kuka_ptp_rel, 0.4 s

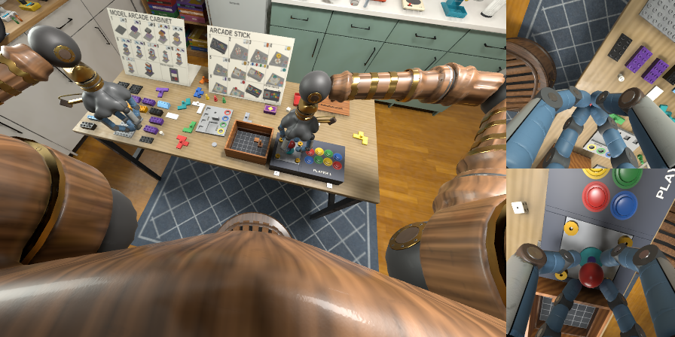R joints 44 89 -102 131 81 -81 -55, 488 -109 912, 1 0 -100, -80 61 -1, 44, tips 0 -31 179, 32 0 179, 0 32 179, -32 0 179. L joints 95 88 -89 126 89 -92 -79, 454 519 988, 0 0 -100, 35 94 0, 5, tips 0 12 178, 13 0 177, 0 -12 178, -11 0 178. Torso joints 296. Base. Camera 85 17 1520, 41 4 -91, 11 -99 1

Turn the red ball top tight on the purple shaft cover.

R: PTP_REL {A1 -0.47, A2 2.01, A3 -1.54, A4 -0.20, A5 0.75, A6 2.69, A7 -41.33}
R: GRIP(43.3)
L: PTP_REL {A1 0.01, A2 -0.17, A3 -0.27, A4 0.01, A5 -0.29, A6 0.12, A7 0.00}
L: GRIP(0.0)
SET_torso({t1 2.6})
